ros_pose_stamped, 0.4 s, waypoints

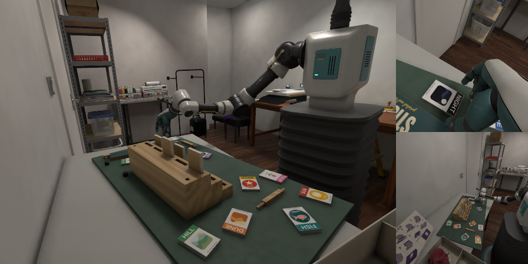R 472 -615 85, 32 -6 -95, -6 -100 5, 43, tips 15 7 124, 15 87 125, 6 43 74, -10 40 66, -22 39 60. Base. Camera 963 324 387, -59 -75 -29, -78 63 -4
pose: {position: {x: 0.4716, y: -0.6148, z: 0.0846}, orientation: {x: 0.986, y: -0.024, z: 0.162, w: 0.027}}
gripper: {position: 0.0429}
thumb: {thumb_x: 0.0150, thumb_y: 0.0071, thumb_z: 0.1241}
index: {index_x: 0.0149, index_y: 0.0866, index_z: 0.1252}
middle: {middle_x: 0.0061, middle_y: 0.0433, middle_z: 0.0740}
ring: {ring_x: -0.0102, ring_y: 0.0404, ring_z: 0.0662}
little: {little_x: -0.0217, little_y: 0.0393, little_z: 0.0597}
base: {forward: 0.0000, left: 0.0000, turn_left: 0.000}

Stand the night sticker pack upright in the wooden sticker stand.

pose: {position: {x: 0.4643, y: -0.6294, z: 0.0612}, orientation: {x: 0.981, y: -0.091, z: 0.172, w: 0.022}}
thumb: {thumb_x: 0.0150, thumb_y: 0.0072, thumb_z: 0.1242}
index: {index_x: 0.0149, index_y: 0.0867, index_z: 0.1252}
middle: {middle_x: 0.0061, middle_y: 0.0434, middle_z: 0.0737}
ring: {ring_x: -0.0102, ring_y: 0.0404, ring_z: 0.0663}
little: {little_x: -0.0214, little_y: 0.0393, little_z: 0.0598}
base: {forward: 0.0003, left: 0.0001, turn_left: 0.000}
